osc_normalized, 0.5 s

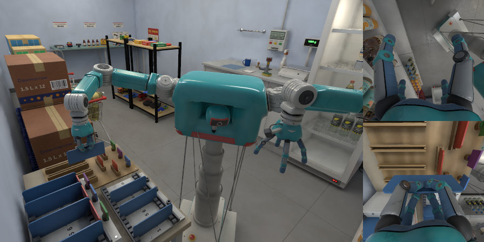R 414 -502 964, 0 0 -100, -19 98 0, 2, tips 0 -8 122, 8 0 122, 0 8 122, -8 0 122. L 389 251 1091, 0 0 -100, 0 -100 0, 126, tips 0 73 123, 73 0 123, 0 -73 123, -73 0 123. Base. Camera 1020 93 1485, -86 -24 -45, -29 96 3

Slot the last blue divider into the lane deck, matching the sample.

[0.074, 0.756, 0.004, 0.000, 0.000, 0.000, 1.00, 0.000, 0.000, 0.000, 0.000, 0.000, 0.000, 0.000, 0.000, 0.000, 0.000, 0.000, 0.000, 0.000, 0.000, 0.000, 0.000, 0.000, 0.000, -1.00, 0.000, 0.000, 0.000, 0.000, 0.000, 0.000, 0.000, 0.000, 0.000, 0.000, 0.000, 0.000, 0.000, 0.000, 0.000]
